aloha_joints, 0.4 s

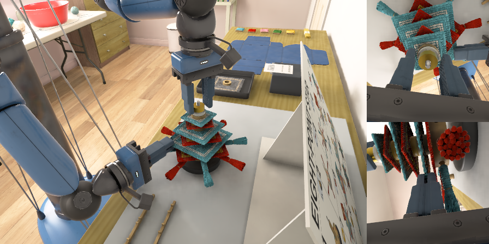R joints 16 9 37 99 -81 135, 467 -99 79, 47 88 0, 0 0 -100, 3. L joints -31 30 71 0 -100 167, 536 -56 180, 0 0 -100, -69 -72 0, 38. Torso joints 816. Base. Camera 664 -502 473, -28 75 -59, 95 31 -6
[-0.538, 0.518, 1.231, 0.000, -1.750, 2.918, 0.40, 0.275, 0.151, 0.648, 1.723, -1.418, 2.355, 0.03, 0.816, 0.000, 0.000, 0.000]

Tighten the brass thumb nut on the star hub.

[-0.539, 0.518, 1.230, 0.000, -1.750, 2.932, 0.00, 0.275, 0.151, 0.646, 1.725, -1.419, 2.353, 0.00, 0.816, 0.000, 0.000, 0.000]
